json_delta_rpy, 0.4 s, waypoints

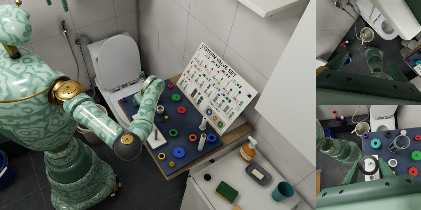R 291 -388 186, 16 44 -88, 94 -34 0, 57. L 478 246 392, 0 0 -100, 0 -100 0, 110. Base. Camera -319 -826 1115, 53 30 -79, 50 -87 1

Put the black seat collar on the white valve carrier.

{"right": {"position": {"x": 1.0, "y": 0.6, "z": -88.1}, "grip": 0.47}, "left": {"position": {"x": 0.2, "y": 0.2, "z": -0.1}}, "base": {"forward": 0.1, "left": 0.0, "turn_left": 0.0}}
